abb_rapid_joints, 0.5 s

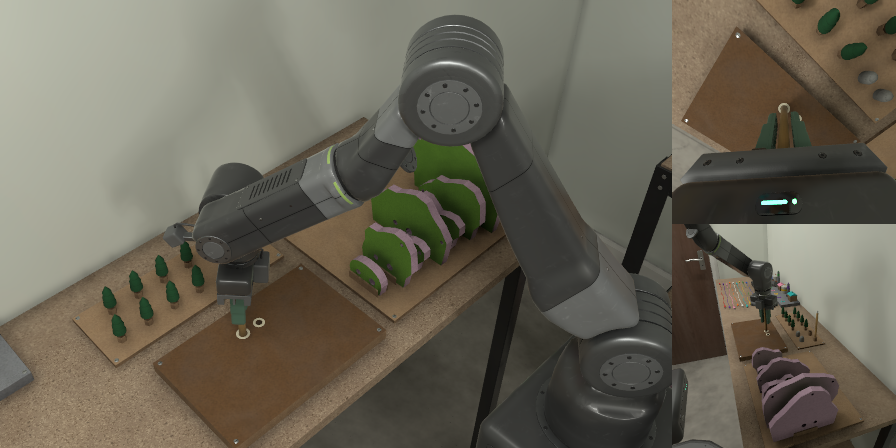R joints -37 42 83 1 51 -9, 523 271 69, 4 4 -100, 72 -70 0, 19. Torso joints 467. Base. Camera -143 697 972, 53 -50 -68, -69 -72 -1
MoveAbsJ [-37.1,42.1,82.9,0.7,51.5,-9.3], vmax, fine, tool0;
g_MoveTo 19.1;
Set_torso [466.5];
Set_base [0.0,0.0,0.0];

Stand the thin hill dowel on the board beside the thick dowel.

MoveAbsJ [-37.1,41.3,82.5,0.7,52.8,-9.3], vmax, fine, tool0;
g_MoveTo 24.0;
Set_base [-0.1,0.0,0.0];
